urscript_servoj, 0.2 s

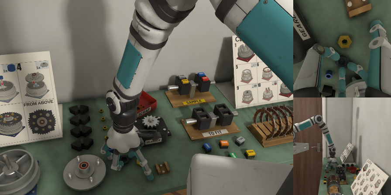R joints -49 55 102 1 23 -82, 387 386 6, 0 0 -100, -66 75 0, 30, tips 0 -24 132, 102 -33 138, 13 18 132, -13 19 132, -106 -34 135. Torso joints 821. Base. Camera -124 272 664, 79 8 -61, 13 -99 4
servoj([-0.8638, 0.9652, 1.7818, 0.0090, 0.3952, -1.4306])
rq_move(207)
set_thumb([0.000, -0.024, 0.132])
set_index([0.102, -0.033, 0.138])
set_middle([0.013, 0.018, 0.132])
set_ring([-0.013, 0.019, 0.132])
set_little([-0.106, -0.034, 0.135])
set_torso([0.821])
set_base([0.000, 0.000, 0.0000])

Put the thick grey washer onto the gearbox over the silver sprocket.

servoj([-0.8637, 0.9117, 1.8134, 0.0017, 0.4101, -1.3717])
rq_move(231)
set_thumb([0.000, -0.020, 0.130])
set_index([0.097, -0.031, 0.141])
set_middle([0.011, 0.014, 0.130])
set_ring([-0.011, 0.015, 0.130])
set_little([-0.103, -0.033, 0.137])
